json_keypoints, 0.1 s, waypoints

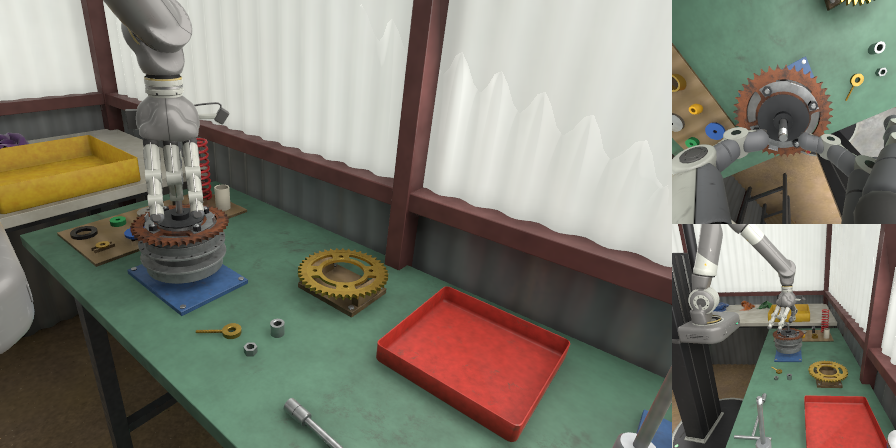R 431 168 929, 0 0 -100, -39 -92 0, 36, tips 0 -31 158, 30 125 157, 0 28 160, -30 125 157. Base. Camera 140 -581 1243, 61 66 -44, 75 -66 5
{"arm": {"points": [431.6, 168.7, 1049.0, 442.2, 194.0, 928.9, 420.7, 142.8, 929.1], "thumb": [0.0, -30.8, 158.2], "index": [30.3, 124.5, 156.6], "middle": [0.0, 28.1, 160.1], "ring": [-30.3, 125.0, 156.6]}, "base": [0.0, 0.0, 0.000]}

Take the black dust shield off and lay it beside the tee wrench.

{"arm": {"points": [432.3, 166.8, 1009.6, 442.7, 191.9, 889.6, 421.3, 142.0, 889.6], "thumb": [0.0, -30.6, 158.2], "index": [30.3, 124.1, 157.0], "middle": [0.0, 28.2, 160.1], "ring": [-30.3, 124.9, 156.7]}, "base": [0.2, 0.0, 0.000]}
